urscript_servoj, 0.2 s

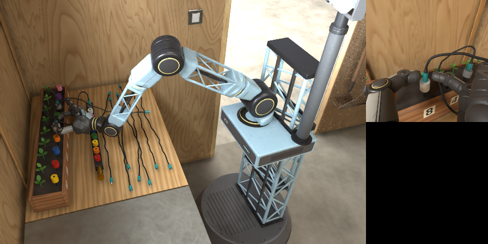R joints 3 51 -15 103 19 -58 94, 934 -300 1030, 87 -49 -5, -50 -87 -1, 23, tips 0 -25 158, 30 121 160, 0 21 161, -30 121 159. Torso joints 513. Base. Camera 822 1015 2073, -28 -70 -66, -93 36 2
servoj([0.0493, 0.8971, -0.2662, 1.8054, 0.3317, -1.0204, 1.6349])
rq_move(217)
set_thumb([0.000, -0.025, 0.158])
set_index([0.030, 0.121, 0.160])
set_middle([0.000, 0.021, 0.161])
set_ring([-0.030, 0.121, 0.159])
set_torso([0.513])
set_base([0.000, 0.000, 0.0000])

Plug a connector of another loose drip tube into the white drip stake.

servoj([0.0404, 0.8724, -0.2674, 1.8465, 0.3317, -1.0265, 1.6378])
rq_move(194)
set_thumb([0.000, -0.032, 0.158])
set_index([0.030, 0.130, 0.152])
set_middle([0.000, 0.030, 0.160])
set_ring([-0.030, 0.124, 0.157])
set_base([0.000, 0.000, 0.0005])
